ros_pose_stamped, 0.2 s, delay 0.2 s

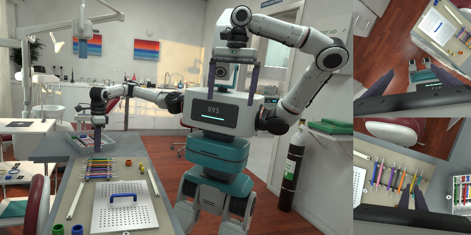R 327 -477 82, 0 0 -100, -57 -82 0, 14. L 287 103 400, 0 0 -100, 0 -100 0, 128. Base. Camera 1075 347 497, -85 -48 -21, -50 86 9
right_pose: {position: {x: 0.3267, y: -0.4773, z: 0.0819}, orientation: {x: 0.954, y: -0.298, z: 0.002, w: 0.001}}
right_gripper: {position: 0.0144}
left_pose: {position: {x: 0.2868, y: 0.1034, z: 0.3998}, orientation: {x: -1.000, y: 0.000, z: 0.000, w: 0.000}}
left_gripper: {position: 0.1280}
base: {forward: 0.0000, left: 0.0000, turn_left: 0.000}

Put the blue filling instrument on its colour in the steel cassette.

right_pose: {position: {x: 0.3945, y: -0.3961, z: 0.0813}, orientation: {x: 0.936, y: -0.353, z: 0.002, w: -0.002}}
left_pose: {position: {x: 0.2869, y: 0.1033, z: 0.3998}, orientation: {x: -1.000, y: 0.000, z: 0.000, w: 0.000}}
